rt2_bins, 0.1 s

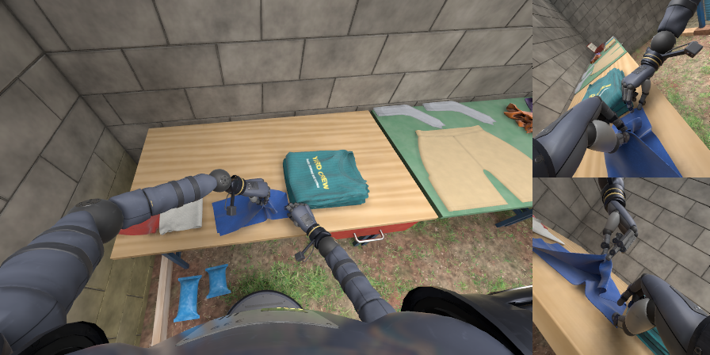R 479 -127 823, 59 30 -74, 66 34 67, 6, tips 15 32 124, 15 62 125, 6 44 74, -10 40 66, -22 39 59. L 493 -28 894, 2 -17 -98, -12 98 -17, 0, tips 14 -38 125, 17 -51 126, 7 -45 63, -10 -43 56, -22 -42 51. Base. Head -5 55. Camera 122 -6 1596, 57 -5 -82, -9 -100 0

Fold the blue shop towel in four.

0 127 127 130 128 128 128 185 129 126 128 128 128 128 128 128 128 128 128 128 128 128 128 126 127 127 123 128 128 255 128 128 128 128 128 128 128 128 128 128 128 128 128 128 128 128 128 128 128 128
